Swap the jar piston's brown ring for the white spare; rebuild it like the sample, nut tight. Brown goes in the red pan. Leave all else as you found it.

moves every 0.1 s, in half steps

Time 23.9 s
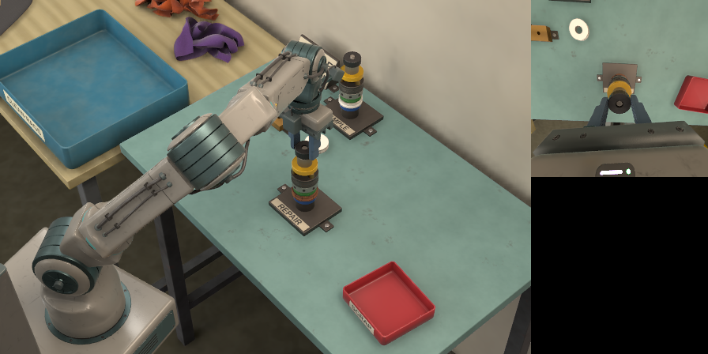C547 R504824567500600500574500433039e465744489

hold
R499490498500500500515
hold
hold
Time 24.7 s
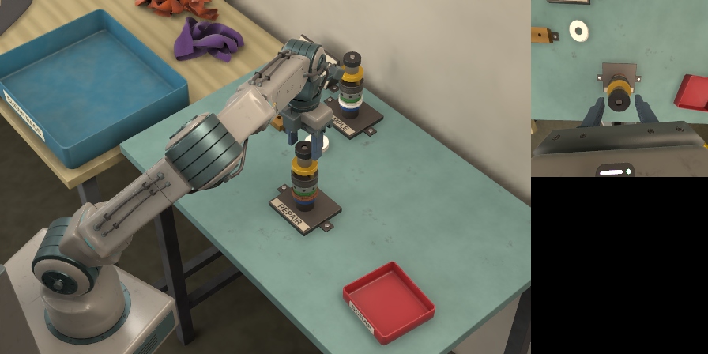C547 R504823567500600500569500428054e464743490

R498500501500588500500
R498500501501606502500
R500500500501616502500
R500500500501618502500
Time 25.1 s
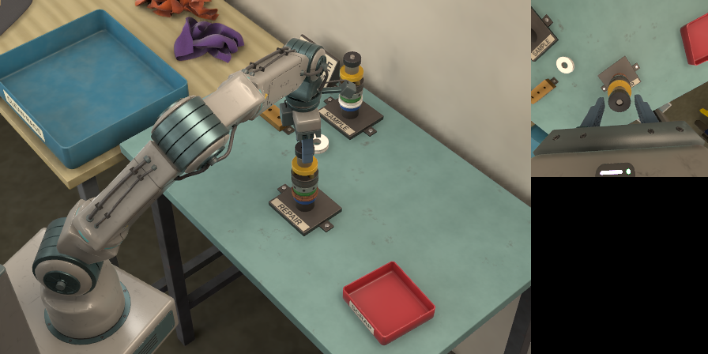C547 R504823567500600500507500400054e459738495

R500500500500618500500e474480525
R500500500500618500500
R500500500500616500500
R500500500500616500500
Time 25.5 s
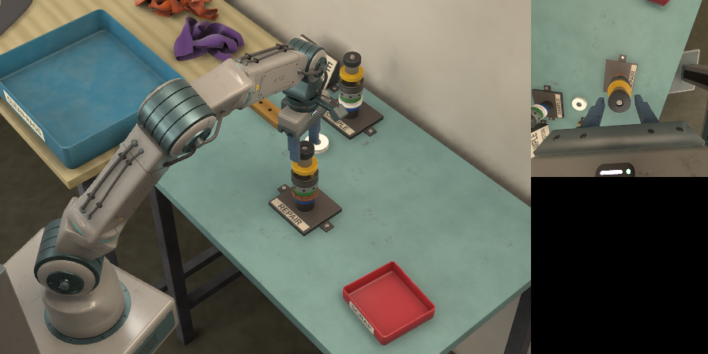C547 R504823567500600500432500427054e454734500

R498500501502618499500
R500500500502618499500
R500500500500618500500e484492518
R500500500501616502500
